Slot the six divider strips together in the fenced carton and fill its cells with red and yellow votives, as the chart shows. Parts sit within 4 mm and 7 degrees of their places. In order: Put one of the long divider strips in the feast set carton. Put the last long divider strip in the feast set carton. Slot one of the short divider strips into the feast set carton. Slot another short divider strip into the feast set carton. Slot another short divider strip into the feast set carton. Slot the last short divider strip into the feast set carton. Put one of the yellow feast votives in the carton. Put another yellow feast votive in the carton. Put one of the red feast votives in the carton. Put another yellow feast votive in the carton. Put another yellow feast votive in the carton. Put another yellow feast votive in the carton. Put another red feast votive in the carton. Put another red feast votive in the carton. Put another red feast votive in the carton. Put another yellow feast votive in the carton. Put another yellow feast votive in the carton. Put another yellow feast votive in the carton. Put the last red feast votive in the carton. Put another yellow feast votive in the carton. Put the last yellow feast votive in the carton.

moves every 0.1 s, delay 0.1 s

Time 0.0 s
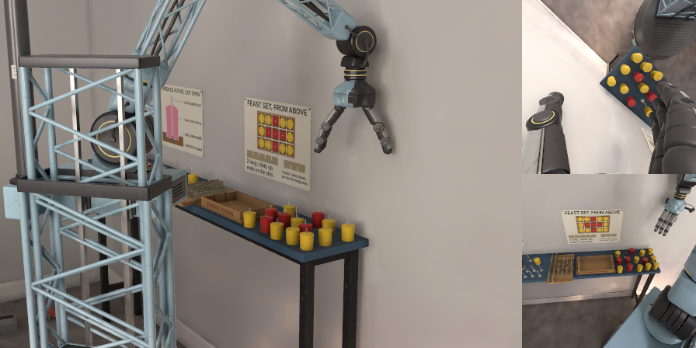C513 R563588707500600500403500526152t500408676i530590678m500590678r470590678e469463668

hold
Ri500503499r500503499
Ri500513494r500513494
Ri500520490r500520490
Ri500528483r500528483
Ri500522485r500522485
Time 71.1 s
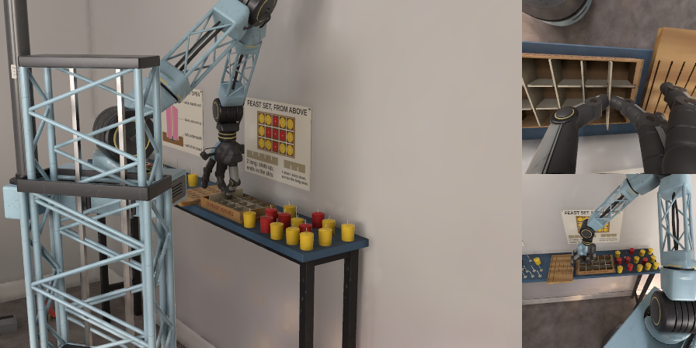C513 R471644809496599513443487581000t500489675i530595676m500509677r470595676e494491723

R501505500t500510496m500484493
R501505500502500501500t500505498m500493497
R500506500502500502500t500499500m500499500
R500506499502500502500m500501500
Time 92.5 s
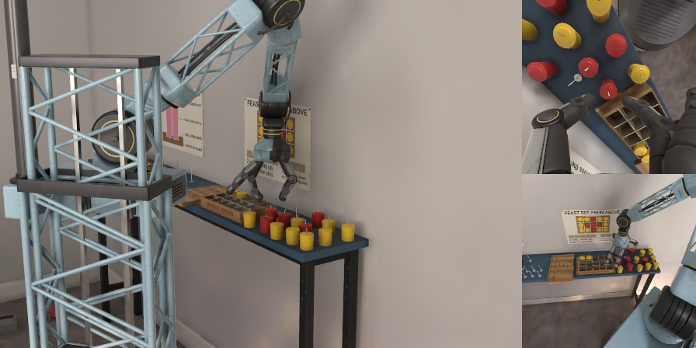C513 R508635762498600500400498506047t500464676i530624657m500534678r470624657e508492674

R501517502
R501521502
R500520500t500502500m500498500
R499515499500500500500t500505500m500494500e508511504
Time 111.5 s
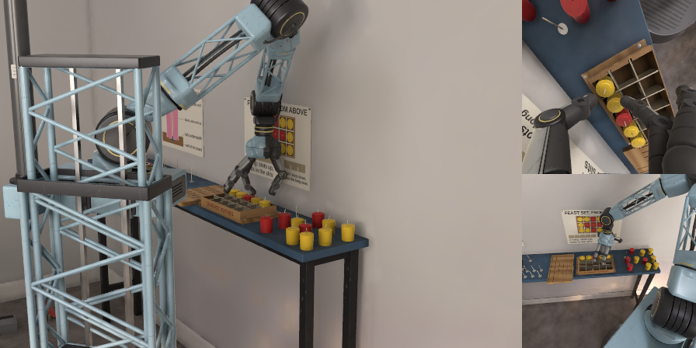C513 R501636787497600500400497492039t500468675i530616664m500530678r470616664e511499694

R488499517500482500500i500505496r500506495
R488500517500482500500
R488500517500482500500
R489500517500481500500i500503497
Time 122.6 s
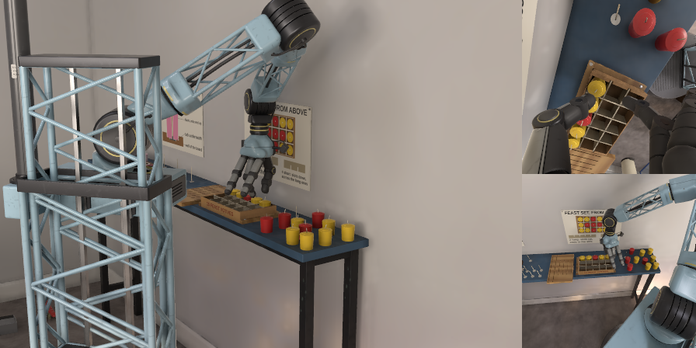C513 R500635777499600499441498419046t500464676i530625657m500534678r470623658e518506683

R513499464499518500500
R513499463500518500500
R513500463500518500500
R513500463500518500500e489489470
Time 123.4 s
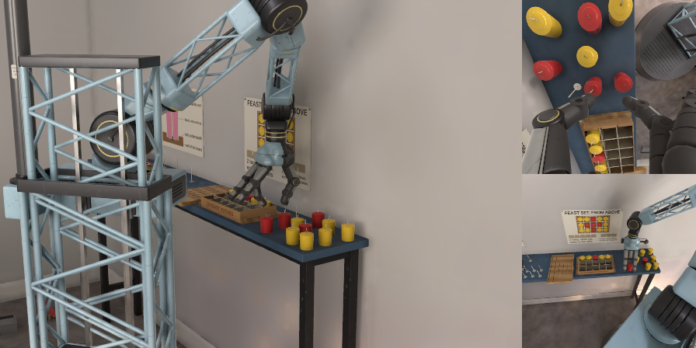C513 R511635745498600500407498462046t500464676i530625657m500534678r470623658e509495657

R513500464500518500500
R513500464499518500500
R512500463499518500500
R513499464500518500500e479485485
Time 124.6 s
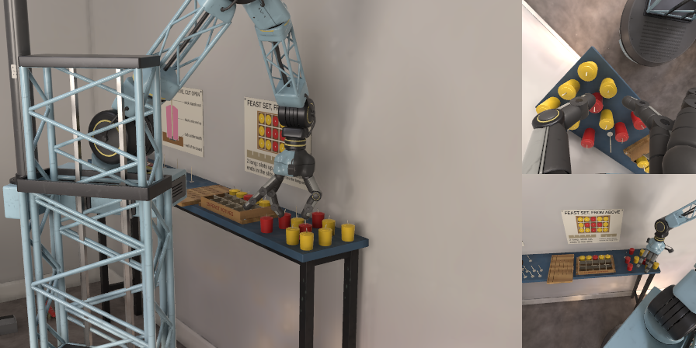C513 R523635712498600501402497519046t500464676i530625657m500534678r470623658e488478645

hold
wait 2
R500509500e505500510
R500517499499500500500e509502519
R500521500e512505517
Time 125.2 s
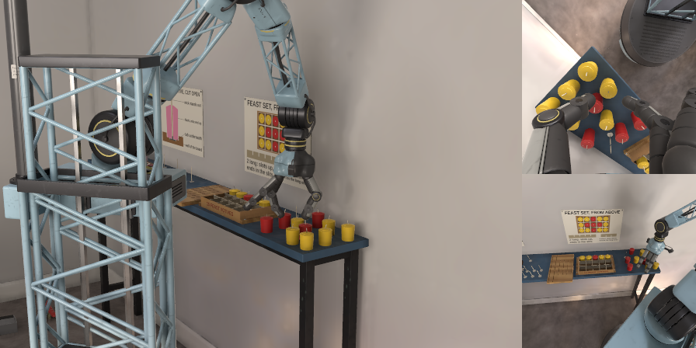C513 R523636712498600501402497519046t500464676i530625657m500534678r470623658e489478646

R500520500t500502500m500498500
R500515499t500506500m500494500
R500509500
R500504500t500506500m500494500
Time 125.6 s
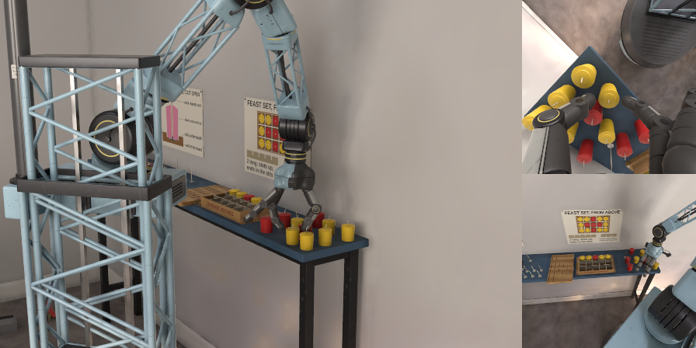C513 R523645712497600500402497519043t500466676i530625657m500532678r470623658e494481652

Rt500502499i500499500m500497499r500501499
R500500500t500505499i500497502m500493498r500499501
Rt500507498i500494506m500488496r500495504
Ri500492506r500492507
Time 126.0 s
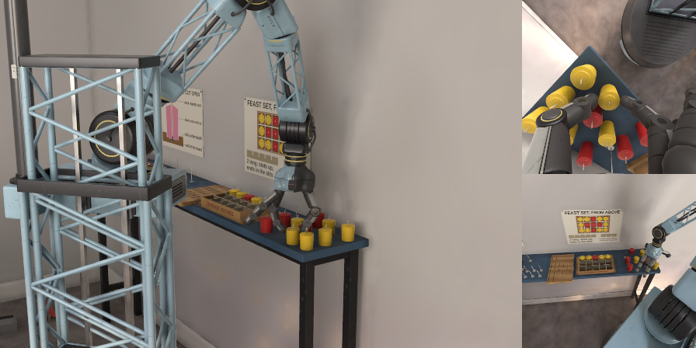C513 R523646711497600500402497519035t500470676i530623658m500528678r470623659e495482652

Rt500508498i500492506m500488497r500491507
R500498500i500492506r500492506
R499490501i500492505r500492506
R498479503i500492505r500493505
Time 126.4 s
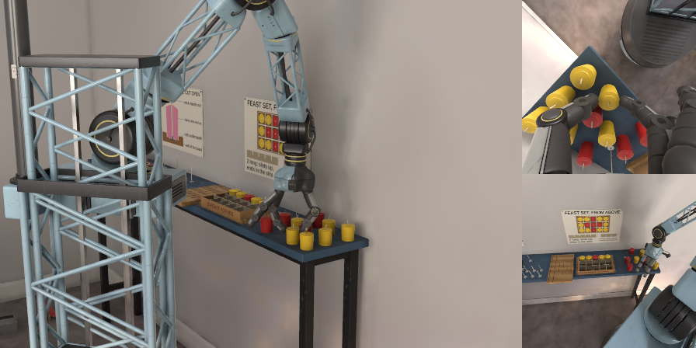C513 R523646712497600500402498519034t500470676i530614665m500527678r470613666e495481652

R494468511500501500500i500492505
R488462521500503500500i500492505r500499501
R482468534500504500500i500492504
R477479543500504501500i500492504e491490522
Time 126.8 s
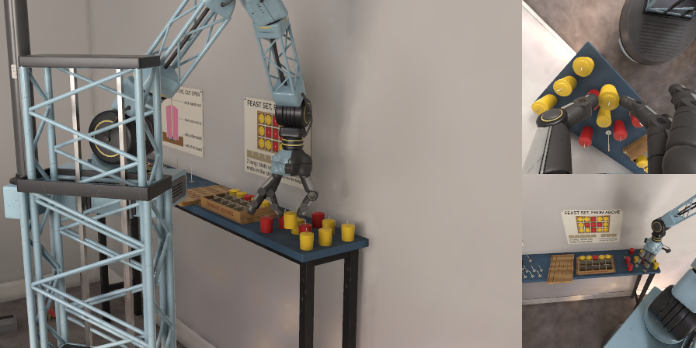C513 R520633716498600500402498521034t500470676i530604671m500527678r470607671e485474653

R475491549500505501500i500493504e501496528
R475497549500506500500e505499533
R474499550501505500500e505500536
R474499550501505500500e504501536
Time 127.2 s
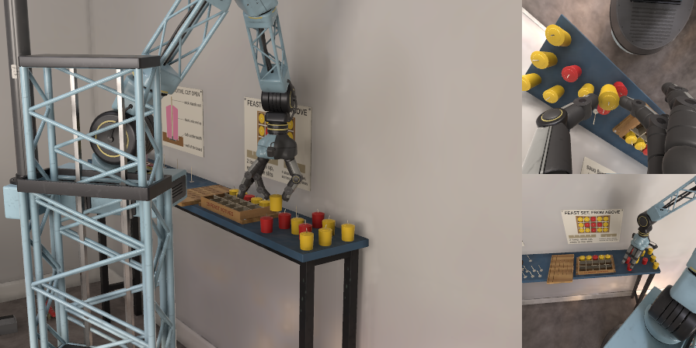C513 R509627739498600500404498529034t500470676i530596676m500527678r470606671e484471670

R474500549500505500500
R474500549500505500500
R474500550501505501500
R474499550501505501500
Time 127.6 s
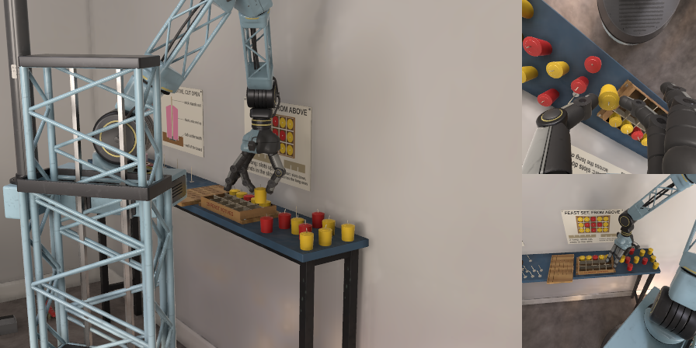C513 R499627758498600500407498536034t500470676i530595676m500527678r470606671e485472682

R474500549501505500500
R474499549501505500500
R474499549501505500500
R474500550501506500500
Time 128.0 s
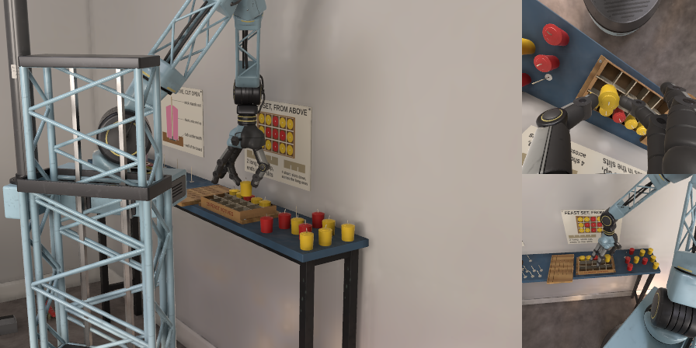C513 R487627779498600500410498543034t500470676i530595676m500527678r470606671e485474699

R473501550501506500500e498512538
R473501549500505500500e498513538
R475504547500504500500e497515539
R477508544501504500500e496515537
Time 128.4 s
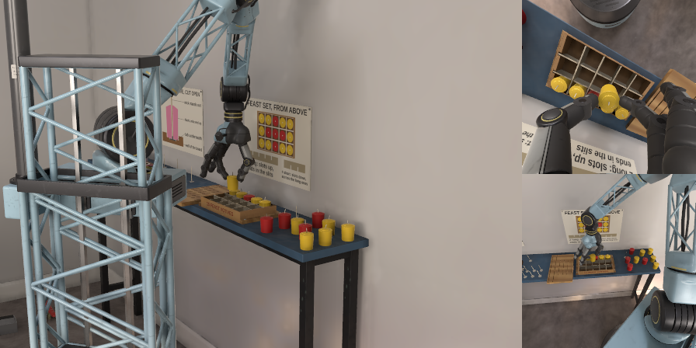C513 R476628801497600500414498551034t500470676i530595676m500527678r470606671e484479716

R484512530501503500500e497513528
R492513515501502500500e499510518
R497509505e501505508
R499503502e500501502
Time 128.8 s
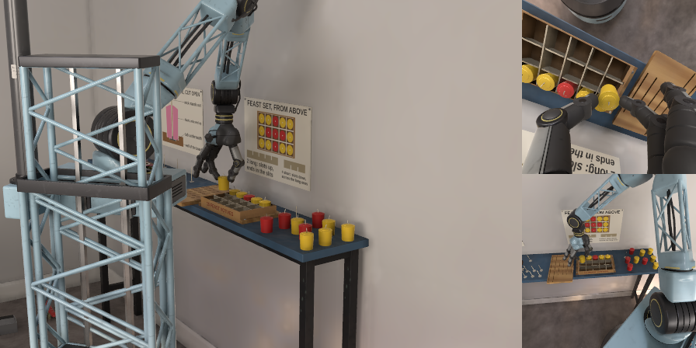C513 R469632815497600500417498555034t500470676i530595676m500527678r470606671e483486729

Re500499499
hold
hold
hold
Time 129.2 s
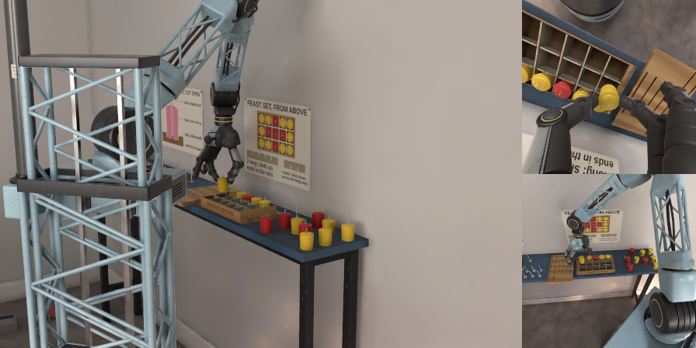C513 R468633815497600501417497555034t500470676i530595676m500527678r470606671e483486730

R500501497
R500504495
R500509496
R500513499
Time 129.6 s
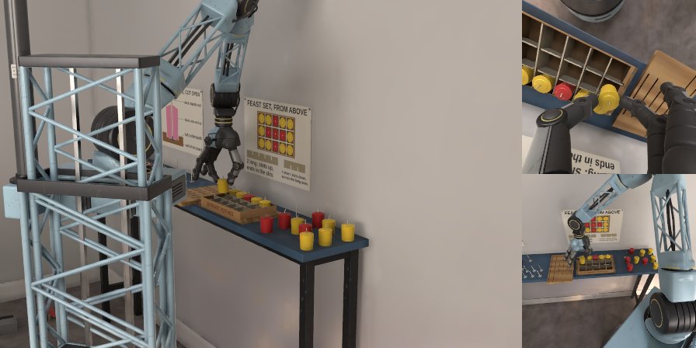C513 R468634814497600501417497555034t500470676i530595676m500527678r470606671e483486730

R500515500
R500515500
R499513500
R499510500t500506498m500491497r500501499
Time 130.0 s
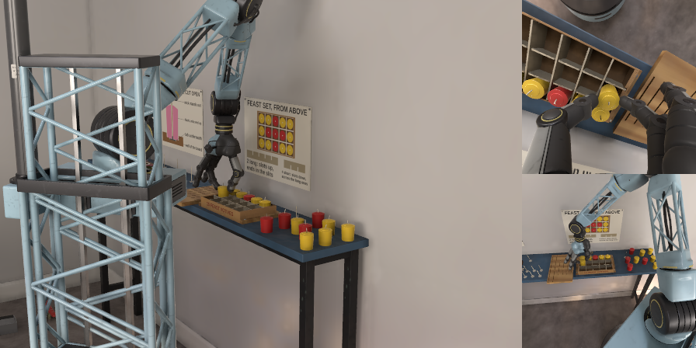C513 R468641814497600501417497555034t500470676i530595676m500527678r470606671e484489733

R500505500t500502499m500497499
R501502499t500499500m500501500r500501500
R500501500
Rt500499500
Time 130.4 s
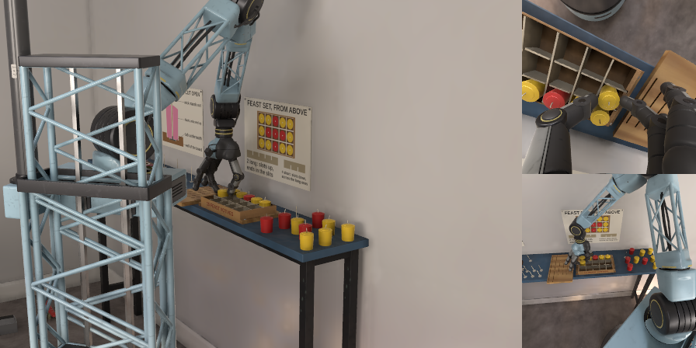C513 R468643814497600501417497555036t500469676i530595676m500529678r470605672e484490735

Rt500499500m500501500
Rt500497500m500502500r500499501
Rm500502500
Rt500498500i500508496r500505497
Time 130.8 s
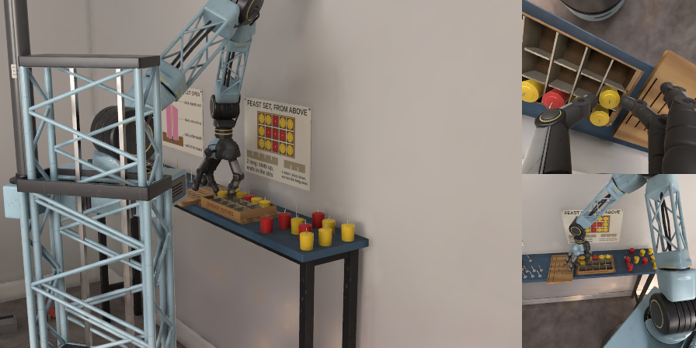C513 R468643814497600501417497555039t500467676i530595676m500530678r470606671e484490735

R501498499i500517491r500509493
R502490498i500523486r500511492
R504481496500500499500t500499500i500519487m500502500r500508494e499490486
R515476487501501499500t500498500i500510492m500503500r500514489
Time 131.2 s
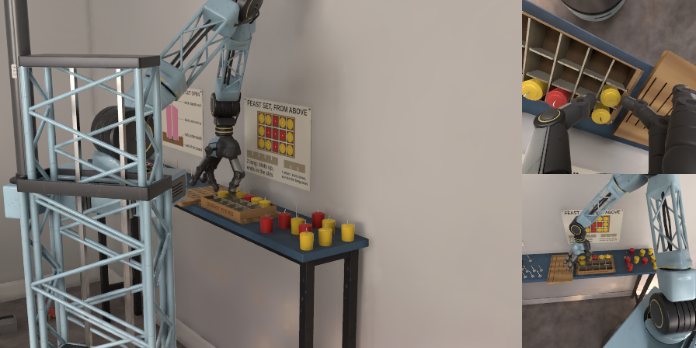C513 R469641813498600501417497555042t500466676i530614666m500531678r470612667e484489733

R528478477502501499500i500506495r500510492
R538486469503502498500t500498500i500505496r500509493
R541495465503502498500i500505496
R542499464502502498500i500504496
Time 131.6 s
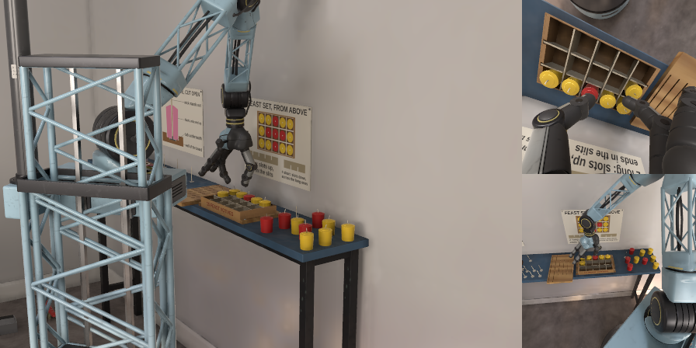C513 R482633803500600505418498557046t500464676i530622660m500534678r470623658e484482720

R544499464502502498500e507493467
R543500465503502498500e508494467
R542500465503502497500i500501499e506494469
R542500465503502497500
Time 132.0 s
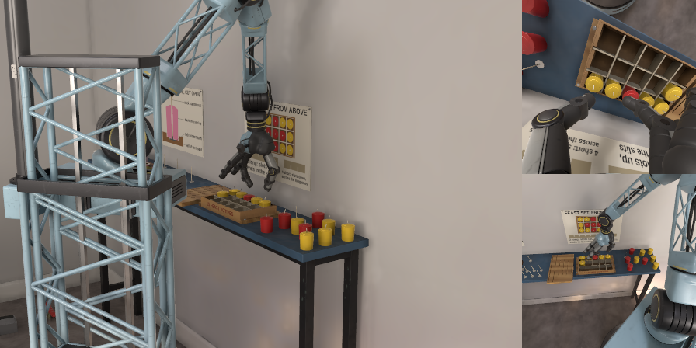C513 R503633786504599510419498559047t500464676i530625657m500534678r470624658e488478702

R542500465503502497500
R543500464503502498500
R543500464502502498500
R543500464502502497500
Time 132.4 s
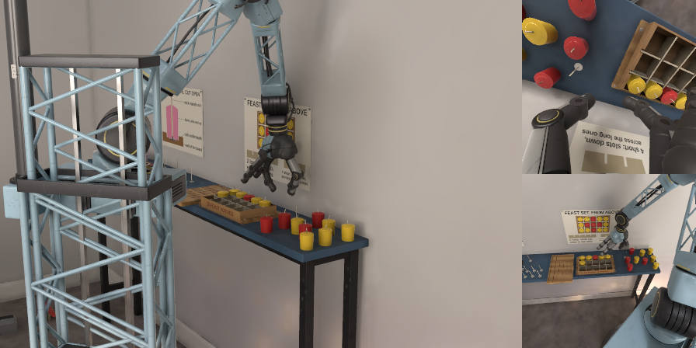C513 R519633772507599514421497561047t500464676i530625657m500534678r470624658e490477692

R542501465503502497500
R541501466503502497500e509505469
R538502468502502498500
R528504476502502498500
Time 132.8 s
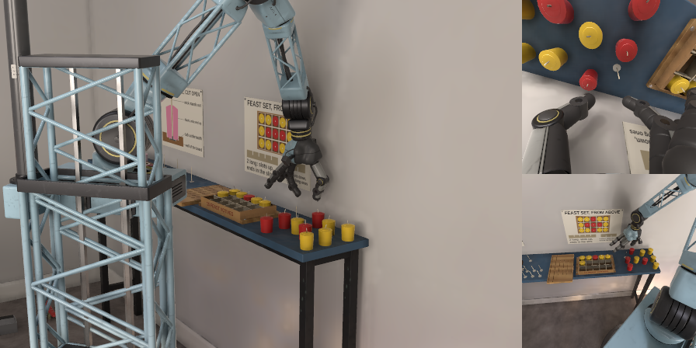C513 R537633757511598517422498563047t500464676i530625657m500534678r470624658e493478679

R518505486
R508504494
hold
hold
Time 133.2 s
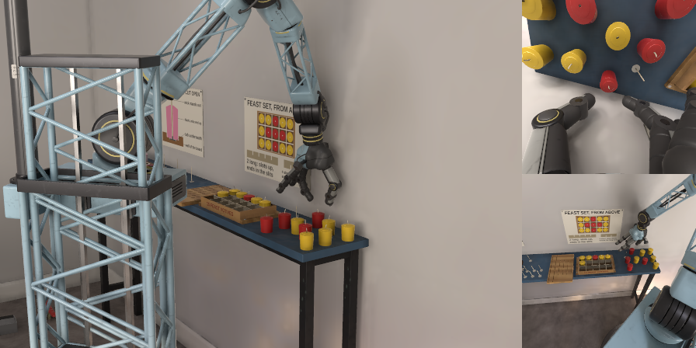C513 R544635751512597519423498564047t500464676i530625657m500534678r470624658e496480673

hold
R500500500
hold
hold
R499509499
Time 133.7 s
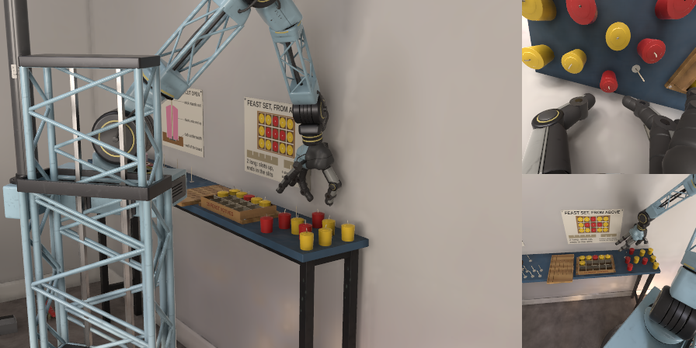C513 R544635752513597519423498564047t500464676i530625657m500534678r470624658e496480673

R498518497
R499522498501501500500
R500520499t500502500m500498500
R500515500500500500500t500505500m500495500
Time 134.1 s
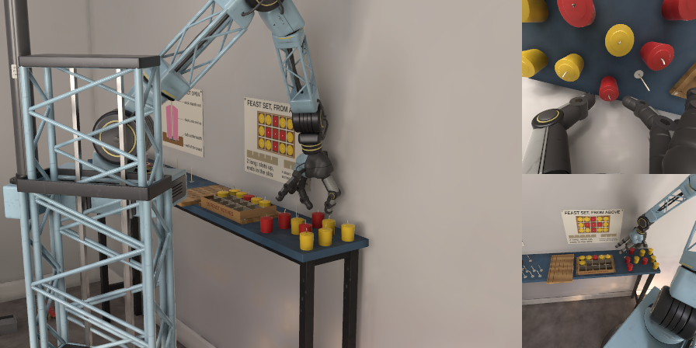C513 R544642751513597519424497565047t500464676i530625657m500534678r470624658e499482676

R500510500m500495500
R500504500t500505500m500495500
Rt500501500m500499500
Rt500504499i500498502m500494498r500499500
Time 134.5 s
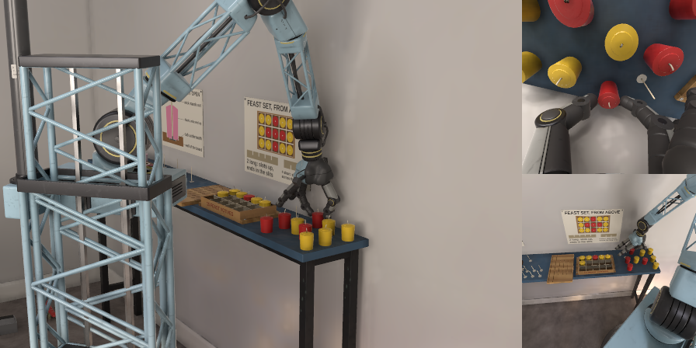C513 R544646751513597519424497564037t500469676i530625657m500529678r470624658e501485679

Rt500507498i500493506m500490497r500496503
Rt500508498i500493506m500488497r500493506
Ri500492506r500493505
R500498500t500508498i500492506m500489497r500494504
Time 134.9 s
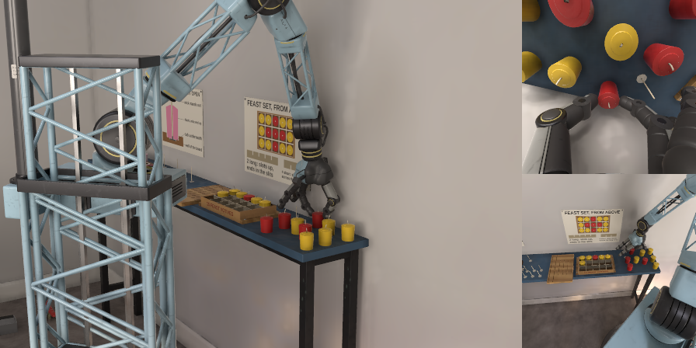C513 R544646751513597519424497564034t500470676i530619662m500527678r470615665e501485679

R500490500i500492506r500495504
R499480500i500492505r500492505
R494467504500499500500i500492505
R487460510500497500500i500492505
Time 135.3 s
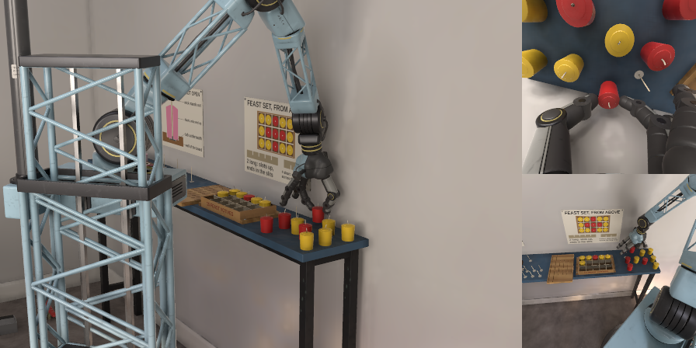C513 R543638752513597519423498564034t500470676i530608669m500527678r470606671e496480675

R475466519500494500500i500492505r500495502
R464480527500492501500i500492505r500495502e486490504
R458492533500491501500i500494503r500495502e492494513
R457497534500491501500r500494503e494496519
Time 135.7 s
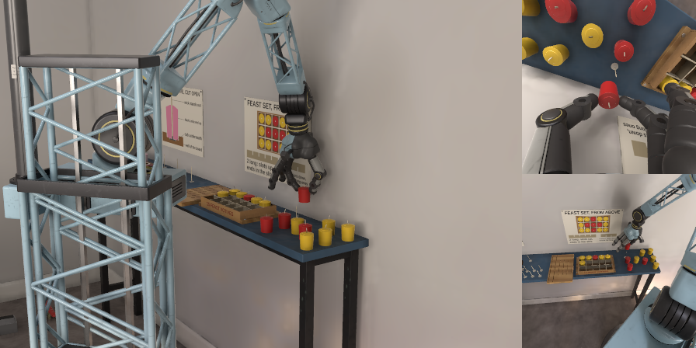C513 R531628760511597520418498557034t500470676i530600674m500527678r470600674e490475675

R456500533500490500500e494497522
R457500533500490500500i500498501r500496502e494498523
R457500533500491501500
R457500534500491501500
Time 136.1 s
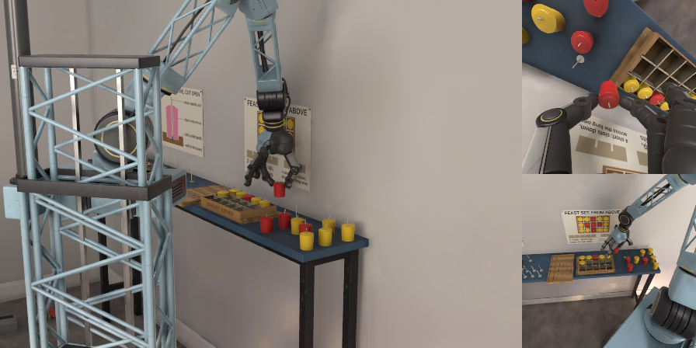C513 R510627777508597521410498543034t500470676i530596676m500527678r470595676e486473688

R457500534501490500500
R456499533501490500500
R456499533500490501500
R457501533500491501500
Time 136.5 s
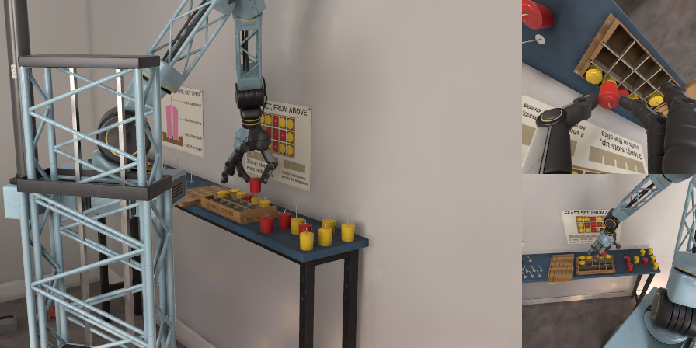C513 R493627790505597522405498531034t500470676i530596676m500527678r470595676e483473697

R459505532500491500500e499507528
R462508529501492500500e500509529
R475513519501494501500e500508525
R488514509e501507518
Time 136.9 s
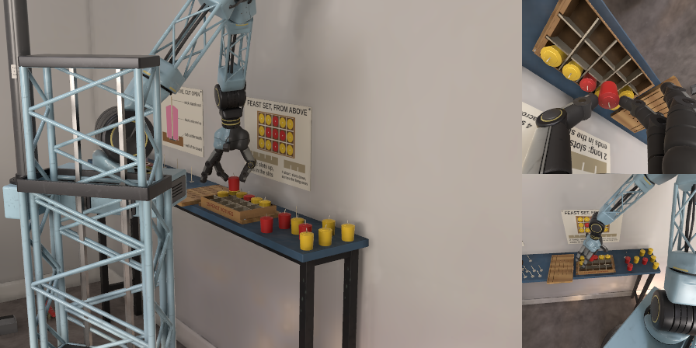C513 R476630803502597523402497519034t500470676i530596676m500527678r470595676e482476709

R496509503500499500500e502505509
hold
hold
hold
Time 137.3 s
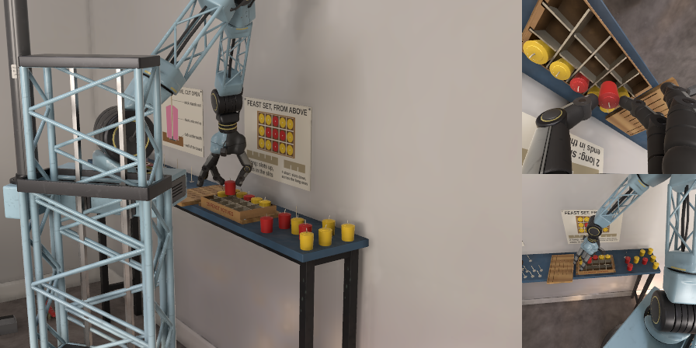C513 R474633804502597523402497518034t500470676i530596676m500527678r470595676e482478714

hold
R500505500
R500511499
R500515500
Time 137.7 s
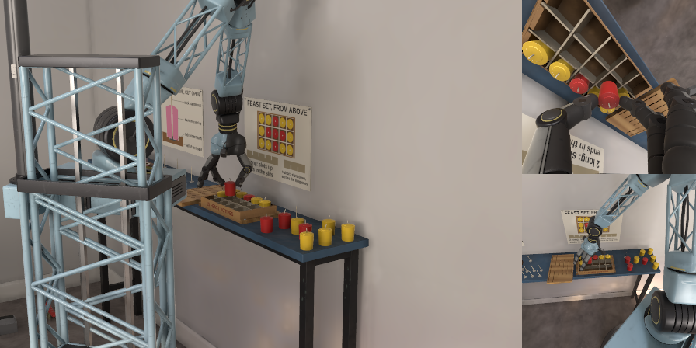C513 R474635804501597523402497518034t500470676i530596676m500527678r470595676e483478715

R500517500
R499515500
R500512500t500506499i500499500m500492498
R500507499t500502499i500499500m500497499
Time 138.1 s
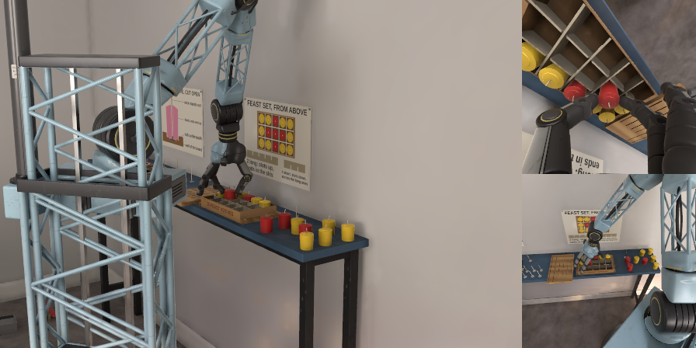C513 R474642804501597523402497518034t500470676i530595676m500527678r470595676e483481720

R500503500t500499500i500501500m500501500
R500501500i500501500
Rt500499500
Rt500499500m500501500
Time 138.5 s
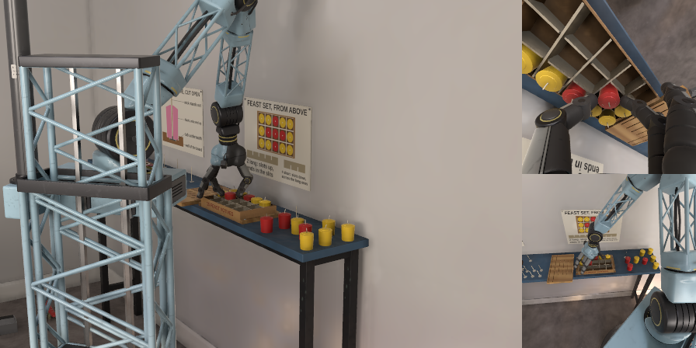C513 R474643804501597523402497518037t500469676i530596676m500529678r470595676e483481722

Rt500498500m500502500
Rt500498500
hold
R500498500
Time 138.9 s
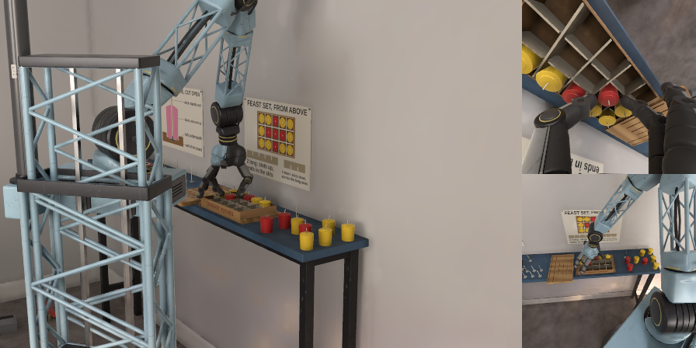C513 R474643804501597523402497518040t500467676i530596676m500530678r470595676e483481722

R502492497i500507497r500507497
R505485493t500499500i500516491m500502500r500517491
R514483482498500501500t500497500i500520487m500503500r500517490
R523485471496500501500i500516489m500503500r500516490
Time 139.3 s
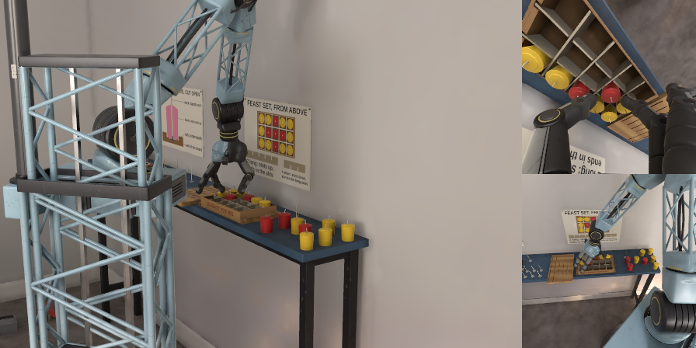C513 R476639802502597522402498518042t500466676i530606671m500531678r470606671e483480718

R530490464495500501500i500512491r500514490
R532495461495500501500i500509493r500511491
R532498460495500501500i500506495e517503462
R532500460495500501500r500505496e516504464
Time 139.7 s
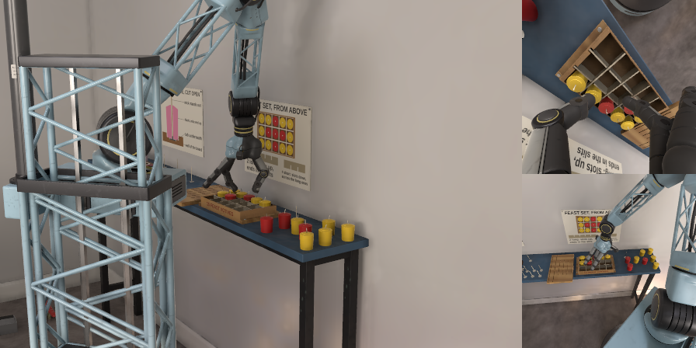C513 R491635784500599515402498518047t500464676i530623659m500534678r470620661e490478698

R532500460495500501500i500502498e513504467
R532501460495500501500r500504496e510503469
R532501460495500501500
R532500460494501501500i500502498r500501499
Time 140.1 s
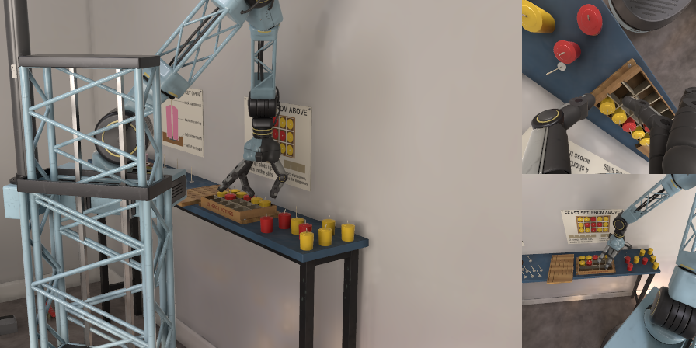C513 R503635768499600509402497517047t500464676i530623659m500534678r470624657e494479687

R531500462494501501500
R528500466495500501500i500503497
R522500474
R514500483498500500500
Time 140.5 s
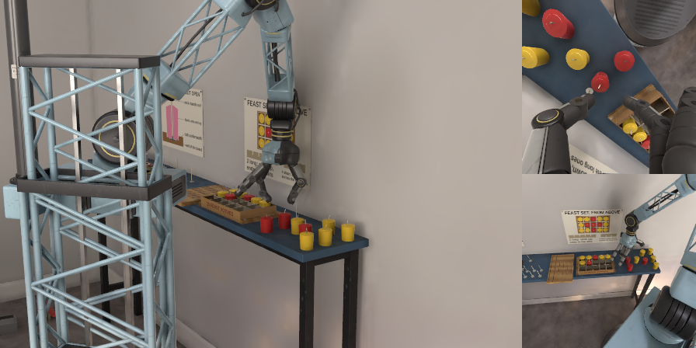C513 R516635752497600502402497518047t500464676i530622659m500534678r470625657e497481676

R506500492
hold
hold
R500499500
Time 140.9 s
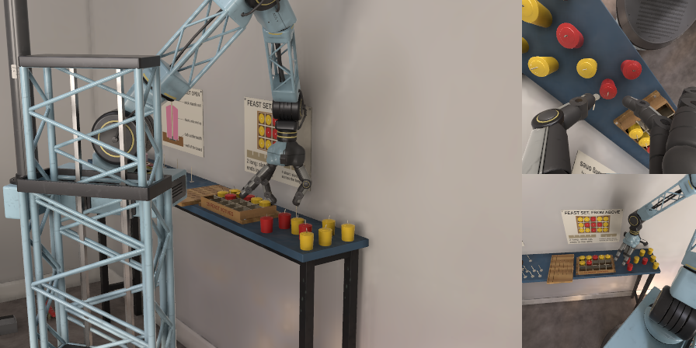C513 R518635749497600501402497518047t500464676i530622659m500534678r470625657e497481673

hold
R500500500
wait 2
R500508501499500500500
R500517502
